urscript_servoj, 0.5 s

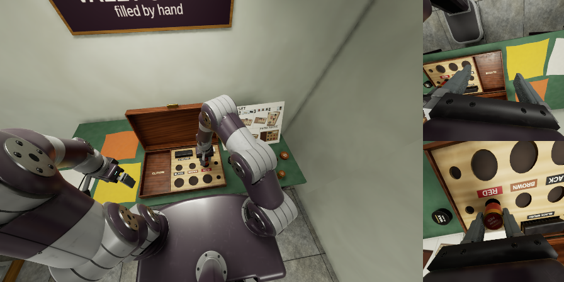R joints -25 47 16 100 1 16 24, 412 -27 903, 1 1 -100, 0 100 1, 41. L joints 35 -10 19 132 0 39 -55, 251 322 1125, 1 1 -100, 34 94 1, 94. Torso joints 805. Base. Head -8 55. Camera 14 -9 1670, 57 -8 -82, -14 -99 0
servoj([-0.4290, 0.8197, 0.2845, 1.7488, 0.0126, 0.2765, 0.4174]) # right
rq_move(144) # right
servoj([0.6079, -0.1824, 0.3354, 2.2993, -0.0019, 0.6795, -0.9556]) # left
rq_move(0) # left
set_torso([0.805])
set_base([0.000, 0.000, 0.0000])
set_head([-0.1404, 0.9601])

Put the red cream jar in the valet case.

servoj([-0.4266, 0.8245, 0.2896, 1.7478, 0.0127, 0.2648, 0.4139]) # right
rq_move(157) # right
